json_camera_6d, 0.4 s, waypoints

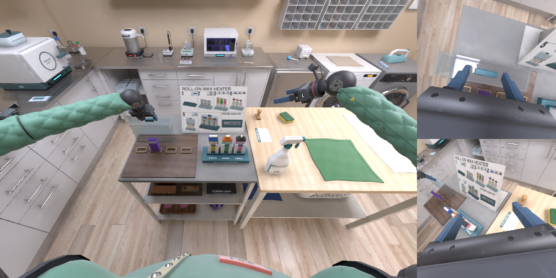R 346 -197 729, -58 0 81, 72 -47 51, 110. L -339 -116 892, 1 29 96, 100 0 -1, 70. Base. Camera 1673, 0 -67 -74
{"right": {"position": [0.346, -0.197, 0.729], "rotation": [-0.384, -0.881, -0.277, 0.719, -0.473, 0.509], "gripper": 0.110}, "left": {"position": [-0.339, -0.116, 0.892], "rotation": [0.004, -0.957, 0.289, 1.000, 0.002, -0.007], "gripper": 0.070}, "base": [0.000, 0.000, 0.000]}

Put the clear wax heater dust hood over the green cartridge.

{"right": {"position": [0.346, -0.197, 0.729], "rotation": [-0.383, -0.881, -0.277, 0.718, -0.473, 0.510], "gripper": 0.110}, "left": {"position": [-0.339, -0.113, 0.896], "rotation": [0.004, -0.958, 0.288, 1.000, 0.003, -0.006], "gripper": 0.070}, "base": [0.000, 0.000, 0.000]}
